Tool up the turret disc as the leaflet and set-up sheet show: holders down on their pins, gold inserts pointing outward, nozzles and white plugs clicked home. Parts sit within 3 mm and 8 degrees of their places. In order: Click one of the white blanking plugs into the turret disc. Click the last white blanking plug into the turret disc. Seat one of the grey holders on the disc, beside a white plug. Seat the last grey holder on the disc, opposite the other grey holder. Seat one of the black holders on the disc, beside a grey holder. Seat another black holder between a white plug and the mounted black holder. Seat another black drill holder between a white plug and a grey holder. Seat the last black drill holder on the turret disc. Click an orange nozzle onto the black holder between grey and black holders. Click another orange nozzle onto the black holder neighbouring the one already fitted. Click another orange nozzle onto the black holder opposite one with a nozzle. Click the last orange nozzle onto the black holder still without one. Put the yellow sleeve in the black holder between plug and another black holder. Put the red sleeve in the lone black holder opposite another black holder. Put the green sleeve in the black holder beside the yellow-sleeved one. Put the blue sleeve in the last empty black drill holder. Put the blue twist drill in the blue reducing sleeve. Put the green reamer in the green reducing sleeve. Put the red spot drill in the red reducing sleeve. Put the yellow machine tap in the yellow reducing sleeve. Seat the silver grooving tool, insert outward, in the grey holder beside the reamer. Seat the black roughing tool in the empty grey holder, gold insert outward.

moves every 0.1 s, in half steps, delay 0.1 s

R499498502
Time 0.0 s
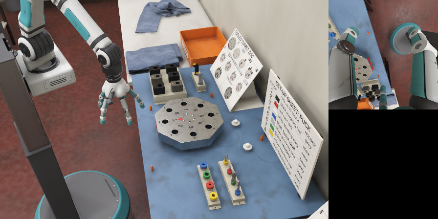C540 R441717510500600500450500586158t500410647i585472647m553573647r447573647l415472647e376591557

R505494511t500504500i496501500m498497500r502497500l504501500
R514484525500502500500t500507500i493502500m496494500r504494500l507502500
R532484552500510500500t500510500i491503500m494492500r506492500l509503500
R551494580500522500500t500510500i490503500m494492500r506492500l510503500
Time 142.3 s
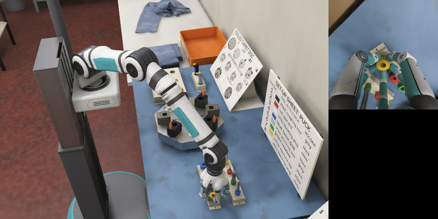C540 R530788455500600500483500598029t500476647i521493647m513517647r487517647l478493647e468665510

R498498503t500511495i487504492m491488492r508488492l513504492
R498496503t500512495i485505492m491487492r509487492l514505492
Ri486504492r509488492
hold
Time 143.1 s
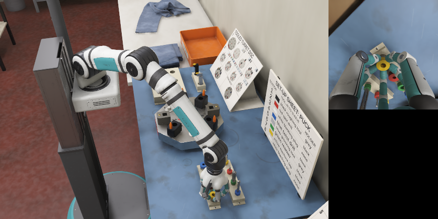C540 R530785455500600500483500598026t500478646i520493646m512516646r488517646l480494646e468663510

R494432523
R490432549
R486444583
R482460609
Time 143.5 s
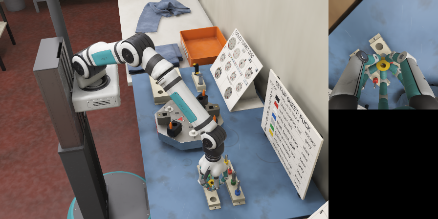C540 R528773466501600500483500598026t500478646i520493646m512516646r488517646l480494646e465649517

R478470622
R478476626
R478478626
R479478624r508488493l514503493
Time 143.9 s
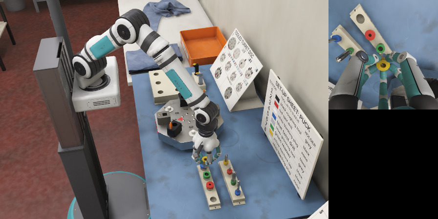C540 R524767492501600500483500598026t500478646i520493646m512516646r488517646l480494646e461634531

R478478626
R479476627
R479476627
R479478624
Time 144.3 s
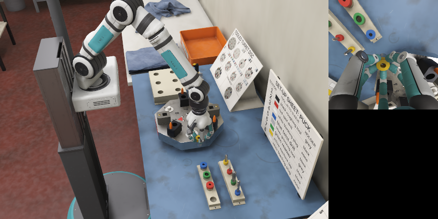C540 R519763520501600500483500598026t500478646i520493646m512516646r488517646l480493646e456624545

R479478624
R479478624
R479478624
R479478624
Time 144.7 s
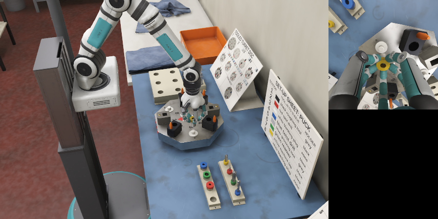C540 R515759547501600500483501598026t500478646i520493646m512516646r488517646l480493646e450618558

R479478624
R479478624
R479478624
R481482618
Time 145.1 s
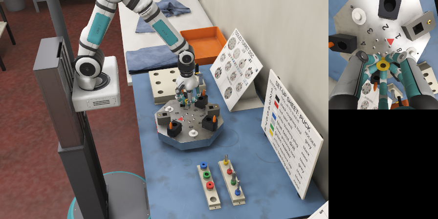C540 R510754574500600499483501598026t500478646i520493646m512516646r488517646l480493646e444614569

R484488606
R487500581
R492514550
R496516524
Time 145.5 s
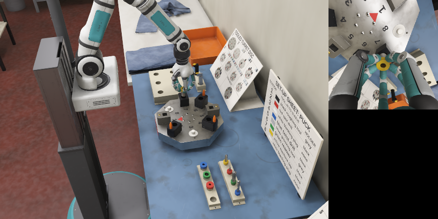C540 R507755592500600500483501598026t500478646i520493646m512516646r488517646l480493646e443614575

R498508506
hold
hold
hold
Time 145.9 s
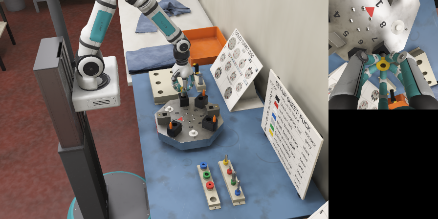C540 R507756593500600500483500598026t500478646i520493646m512516646r488517646l480493646e444615576

hold
R501498496
Rt500511494i486503493m492488493r508489493
R499498494
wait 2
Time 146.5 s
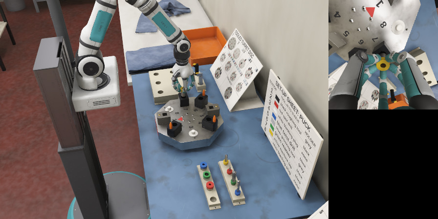C540 R507756593500600500483500598026t500478646i520493646m512516646r488517646l480493646e444615576

hold
hold
R498502496497498500500
R499506494
R498508496
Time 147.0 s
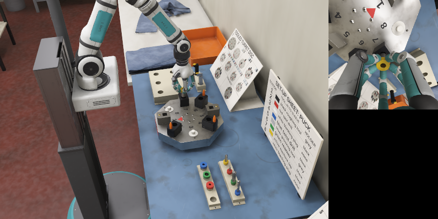C540 R507757592500600499482501598026t500478646i520493646m512516646r488517646l480493646e445615576

R498508496
R497506498
R498506499
R500508497
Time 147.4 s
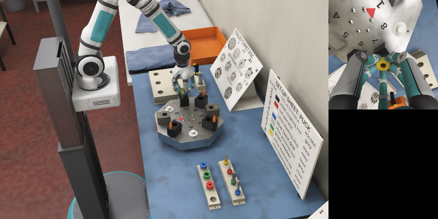C540 R507759592500600499482501598026t500478646i520493646m512516646r488517646l480493646e446616577

R500508497
R497508498
R497508498
R500508497
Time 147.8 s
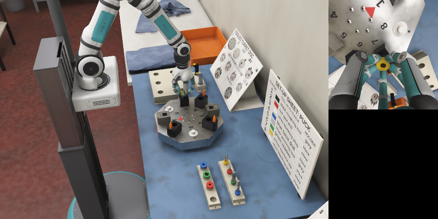C540 R507761592500600499482501598026t500478646i520493646m512516646r488517646l480493646e448617577

R500508497
R498508499
R497508498
R497506498
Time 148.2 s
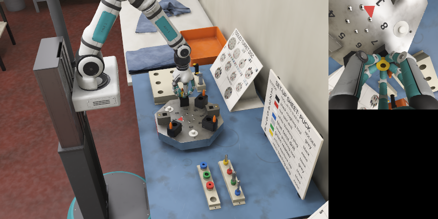C540 R507764592500600499482501598026t500478646i520493646m512516646r488517646l480493646e450618577

R498506496
R500508497
R500506497
hold
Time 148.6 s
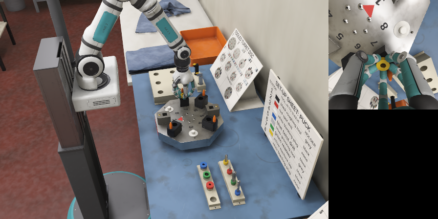C540 R507765592500600499482501598026t500478646i520493646m512516646r488517646l480493646e451619578

hold
R498502499t500506498i493502497m496494497r504495497l507502497
Rt500499500i499500500m500499500r500499500l501500500
Ri501500500m500501500r500501500l499500500
Rm500501500r500501500
R497500498t500500499i501500500m501501500r499501500l499500500
R498496496t500499500m501501500r499501500l499500500
R499478492t500495500i505498500m503505500r497505500l495498500
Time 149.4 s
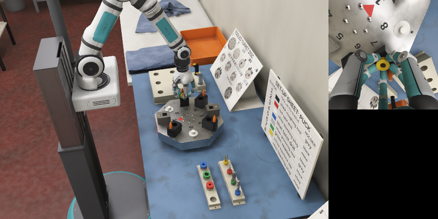C540 R507765592500600499482501598030t500475646i522492647m514518646r487518646l478493646e451619578

R500460483t500494500i506498500m505507500r496506500l494498500
R504460452t500496500m504507500r496505500
R510474419m502503500
R516496389i501500500r499501500l499500500
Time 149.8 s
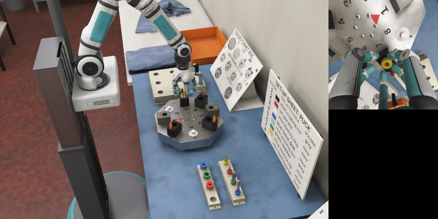C540 R508758583500600499482501598043t500470646i528491647m518525646r483524646l472491646e446616572

R521514373
R521522366
R519524364
R517524363
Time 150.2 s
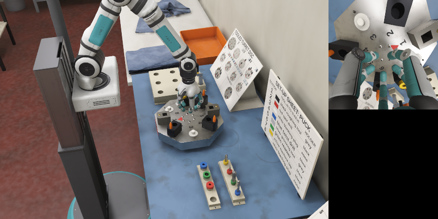C540 R514762555500600500482500598043t500470646i528491647m518524646r483524646l472491646e452619561

R519524364
R519524364
R519524364500502500500
R519524364
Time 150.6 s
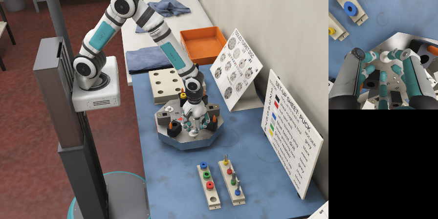C540 R518768526499600500482499598043t500470646i528491647m518524646r483524646l472491646e458625547

R521524366498500499500
R520524367
R520524367
R521526366
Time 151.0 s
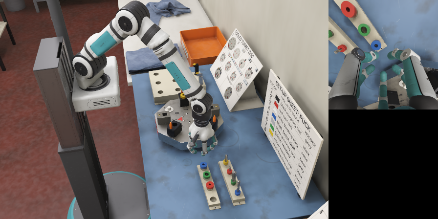C540 R523773497500600501482499598043t500470646i528491647m518524646r483524646l472491646e463636532

R520528370
R517538385
R512548406
R508552442
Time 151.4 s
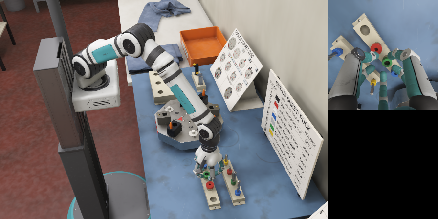C540 R527782471499600501482499598043t500470646i528491647m518524646r483524646l472491646e467651518

R504546476
R500526497
hold
hold
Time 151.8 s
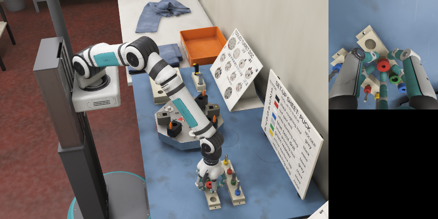C540 R528788468500600500482500598043t500470646i528491647m518524646r483524646l472491646e469657515

hold
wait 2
R499498504
R499496504
R499496504
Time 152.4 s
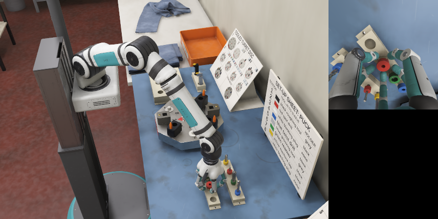C540 R528788468500600500482500598043t500470646i528491647m518524646r483524646l472491646e469657516

hold
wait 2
R497498500t500503500i497501500m499498500r501498500l503501500
Rt500505500i495502500m497497500r502496500l504501500
Rm497497500l504501500
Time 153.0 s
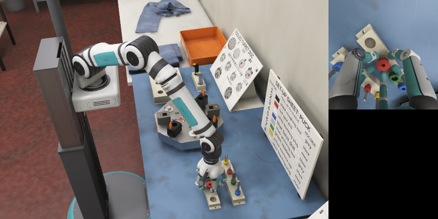C540 R528788469500600500482500598041t500472646i527491647m517523646r483523646l473491646e469657516

Rt500505500i495502500m497496500r503497500l504501500
Rt500505500i495502500m498496500r503497500l504501500
Rt500505500i495501500m498496500r503497500l504502500
Rt500499500i495501500m497496500r503496500l505502500
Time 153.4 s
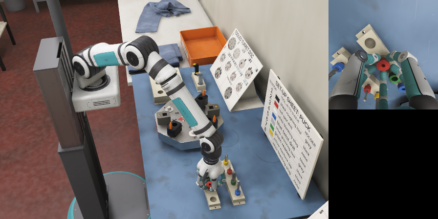C540 R528788468500600500482500598031t500477647i522493647m514519646r486519646l477493647e469657516

Rt500499500i500500499m499498500r500499500l501500500
Rt500505497i493502496m497496497r503495497l505501497
Rt500510496i488504493m493491494r507491494l511504494
Rt500512495i483505492m491488492r509487492l515505492
Ri484505492
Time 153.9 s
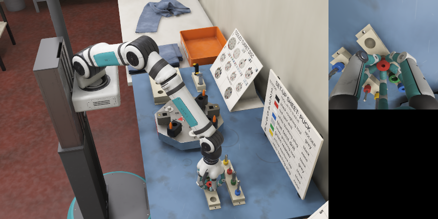C540 R528788469500600500482500598027t500479646i520494646m513517646r487518646l479493646e469657516

hold
R497492500r509488492
R497474500
R497454505
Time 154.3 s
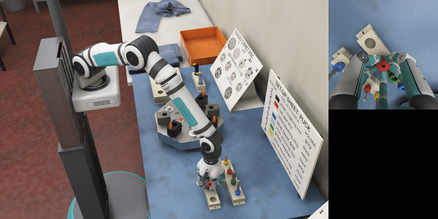C540 R528786468500600500482500598027t500479646i520494646m512517646r487518646l479493646e468656516

R495434521
R492422543500502500500
R495430570500504500500
R498448594500506500500
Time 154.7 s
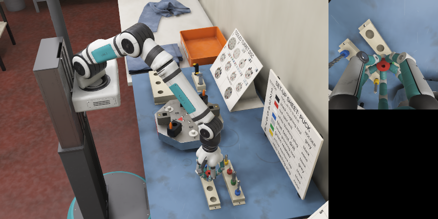C540 R527772477500600499484501599027t500479646i520494646m512517646r487518646l479493646e464643523

R494462610502508501500
R482464619502510501500
R470464623500512500500
R456462626500512500500
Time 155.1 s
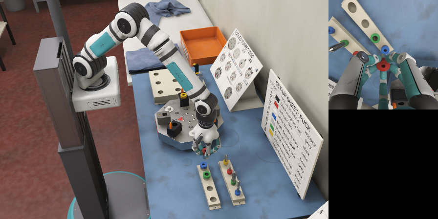C540 R524765502500600499491501600027t500479646i520494646m512517646r487518646l479493646e460630537

R441462620502512501500
R431462613503510500500
R425466597503510500500
R423470583502510501500
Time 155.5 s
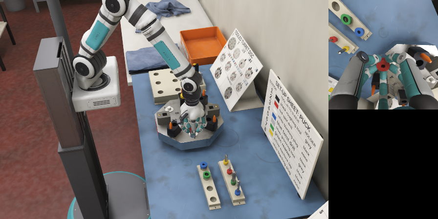C540 R510757526501600499499501600027t500479646i520494646m512517646r487518646l479493646e447617550

R424476571
R428484562502504501500
R449500545
R471512528
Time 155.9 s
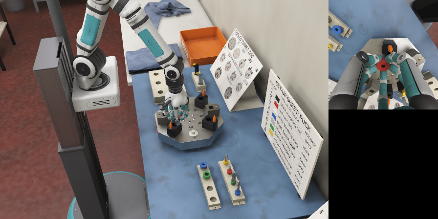C540 R495754539501600499503501600027t500479646i520494646m512517646r487518646l479493646e436611557

R488512514
R496504502502500501500
Rt500511494r509489493
hold
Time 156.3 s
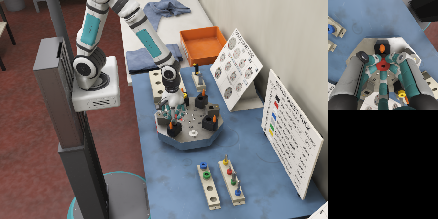C540 R494756541500600500503500600027t500479646i520494646m512517646r487518646l479493646e436611557

hold
hold
R500498497
hold
hold
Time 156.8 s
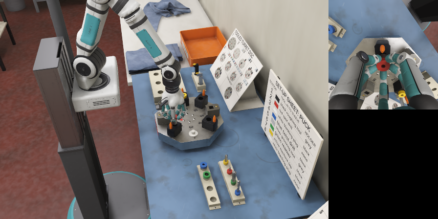C540 R494756541500600500503500600027t500479646i520494646m513517646r487518646l479494646e436611557

hold
R498500499
R498504496
R498506496
R498508499
R498510499
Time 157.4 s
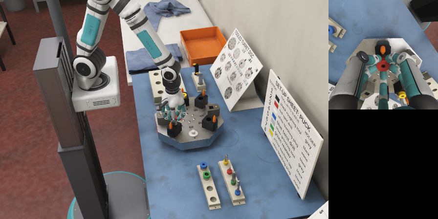C540 R494757540500600500503500600027t500479646i520494646m513517646r487518646l479494646e438612556

R498510499
R498508499501500498500
R498508499
R497510500
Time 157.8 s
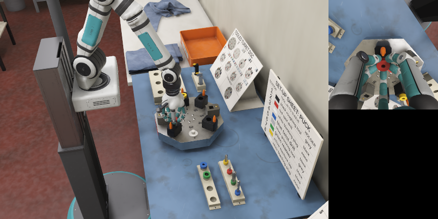C540 R494760540500600501503499600027t500479646i520494646m513517646r487518646l479494646e440613556

R497510500
R498510499
R498508499
R498508499
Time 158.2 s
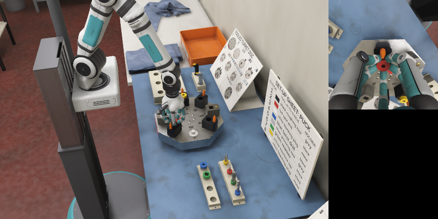C540 R494763540500600501503499600027t500479646i520494646m513517646r487518646l479494646e442614555

R498510499
R498510499
R498508499
R498506499i484506491m492489493r508488493
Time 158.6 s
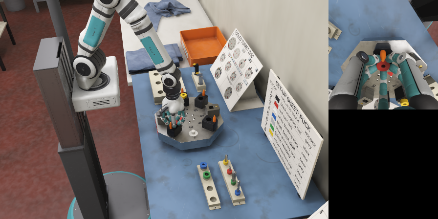C540 R494765540500600501503499600027t500479646i520494646m513517646r487518646l479494646e444615554

hold
hold
R497504500t500505498i492503496m496494497r504494497l507502497
Rt500499500i500499500m500499500r501500500l501500500
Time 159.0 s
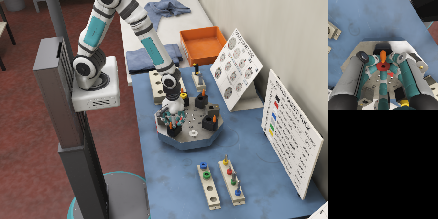C540 R494765540500600501503499600027t500480646i519495646m512518646r487518646l479494646e444615554

Rm501500500r500501500l499500500
Rt500499500i501499500m501500500
R498502499t500499500m500501500r500501500l499500500
R498498499i501500500m501501500r499501500l499500500
R497480500t500495500i505498500m503504500r497504500l495498500
R497458498t500493500i508497500m504506500r496505500l494497500
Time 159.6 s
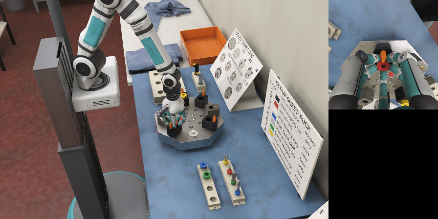C540 R494765540500600501503499600032t500477646i522494646m514519646r486520647l477493646e443614555

R500442493i507497500m503504500r497504500l495498500
R504442483i504498500r499501500
R518468464500498500500i501499500
R530500443500496500500
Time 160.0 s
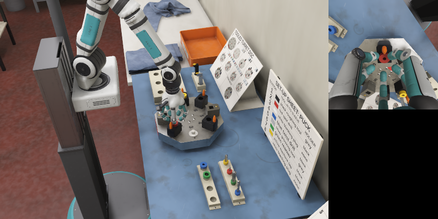C540 R495754538501600501503499600043t500471646i529491646m517524646r483524646l472491646e436611556

R542528419500492503500
R550542403499490502500
R553550396498488499500
R555550394498488499500
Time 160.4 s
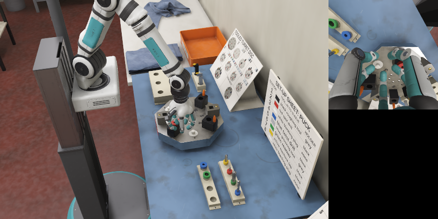C540 R505760520500600501497499600043t500470646i528491646m517524646r483524646l472491646e449620544

R553550393498488499500
R553548393498488499500
R553548396498488499500
R552550402498488499500
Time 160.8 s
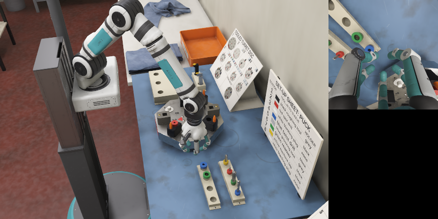C540 R518771497499600501487499599043t500470646i528491646m517524646r483524646l472491646e461635530

R541556421498492499500
R528558446497496498500
R513552475
R503542495
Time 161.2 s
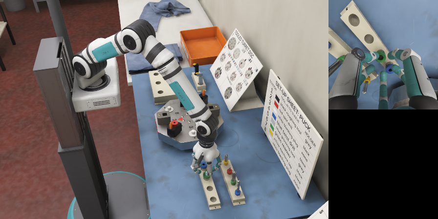C540 R526784482499600501482499598043t500470646i528491646m517524646r483524646l472491646e468649522

R498524503
hold
hold
hold
